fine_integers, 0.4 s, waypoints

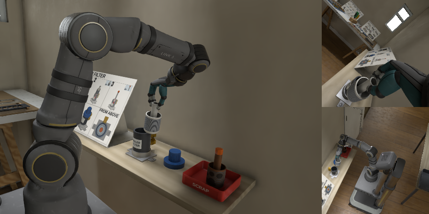R 420 57 217, 1 20 -98, 5 98 20, 14, tips 13 24 104, 19 51 106, 3 49 105. Base. Camera -138 -479 407, 71 65 -25, 69 -72 7
41968,5664,21684,756,31197,3217,1391,1270,2369,10435,1869,5143,10598,326,4895,10462,0,0,0

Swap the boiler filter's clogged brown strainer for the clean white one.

43458,10651,20681,758,31080,4304,55,1519,3911,9954,1736,3926,10180,402,4624,10323,-7,-1,0
